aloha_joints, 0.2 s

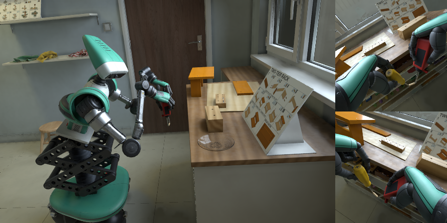R joints 64 15 -21 135 30 -110 55, 534 -49 796, 6 42 -90, 100 -2 5, 26, tips -4 25 121, 22 58 123, 5 74 125, -13 77 121, -28 70 109. L joints 67 18 -20 132 38 -106 35, 544 56 808, 8 -28 -96, -94 30 -17, 16, tips 16 -30 124, 25 -64 126, 6 -58 124, -10 -43 56, -22 -42 50. Torso joints 24. Base. Camera 478 -1428 1291, 5 93 -36, 99 -8 -9
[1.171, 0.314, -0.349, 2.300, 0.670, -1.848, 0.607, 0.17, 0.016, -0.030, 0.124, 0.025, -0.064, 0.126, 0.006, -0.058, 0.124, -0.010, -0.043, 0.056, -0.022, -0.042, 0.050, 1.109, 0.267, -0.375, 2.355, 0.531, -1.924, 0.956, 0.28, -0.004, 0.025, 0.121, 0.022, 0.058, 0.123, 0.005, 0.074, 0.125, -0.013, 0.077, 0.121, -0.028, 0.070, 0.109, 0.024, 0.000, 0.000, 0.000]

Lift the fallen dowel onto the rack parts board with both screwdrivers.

[1.287, 0.346, -0.363, 2.271, 0.762, -1.871, 0.679, 0.01, 0.021, -0.074, 0.100, 0.019, -0.030, 0.107, 0.006, -0.045, 0.118, -0.011, -0.043, 0.056, -0.022, -0.041, 0.051, 1.228, 0.292, -0.381, 2.330, 0.621, -1.962, 1.025, 0.13, 0.009, 0.069, 0.103, 0.020, 0.052, 0.120, 0.005, 0.052, 0.116, -0.013, 0.069, 0.120, -0.022, 0.068, 0.108, 0.024, 0.000, 0.000, 0.000]
